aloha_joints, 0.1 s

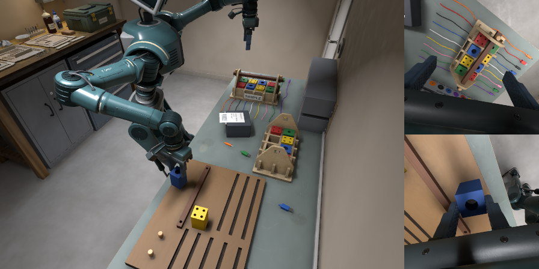R joints 68 124 -88 122 -88 70 119, 185 -531 947, 0 0 -100, -85 53 0, 43. L joints 110 28 -87 88 -72 103 -118, 468 110 1163, 0 0 -100, 0 100 0, 110. Torso joints 424. Base. Camera 322 -1100 1599, -6 76 -65, 100 5 -3
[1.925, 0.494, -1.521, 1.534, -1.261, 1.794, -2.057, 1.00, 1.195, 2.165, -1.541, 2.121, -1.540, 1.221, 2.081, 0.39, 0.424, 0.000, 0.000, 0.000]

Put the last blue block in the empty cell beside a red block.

[1.924, 0.494, -1.522, 1.533, -1.261, 1.794, -2.058, 1.00, 1.226, 2.140, -1.408, 2.137, -1.486, 1.364, 2.123, 0.30, 0.424, 0.000, 0.000, 0.000]
